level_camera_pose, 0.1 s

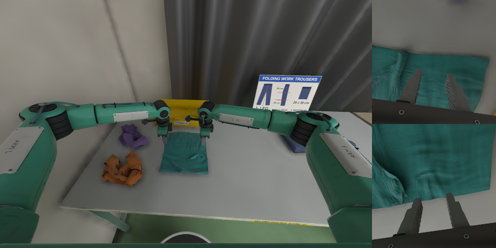R 98 559 478, 0 100 -1, 5 1 100, 39. L -117 555 484, 0 100 0, 6 0 100, 39. Base. Head 0 42. Camera 630, 0 67 74, 100 0 0
R525640369500600499505501600039 L471639371500600500506500600039 B500500500 E500500

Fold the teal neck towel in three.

R525639377500600499505501600039 L471639379500600500506500600039
